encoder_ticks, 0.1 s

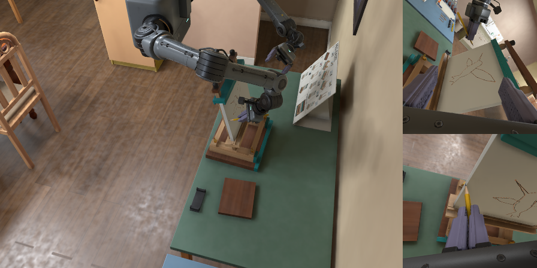R joints 105 33 -132 85 -73 48 110, 425 -258 328, -54 19 -82, -27 88 38, 6. L joints 81 37 -116 74 7 69 -71, 518 70 374, -32 -93 -17, -74 13 66, 94. Torso joints 572. Base. Camera 574 -1334 1464, -20 63 -75, 96 27 -2
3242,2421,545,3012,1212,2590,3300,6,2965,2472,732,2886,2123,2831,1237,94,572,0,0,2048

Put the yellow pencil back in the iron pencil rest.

3269,2432,489,3074,1201,2488,3217,0,2965,2472,732,2887,2123,2831,1237,94,572,0,0,2048
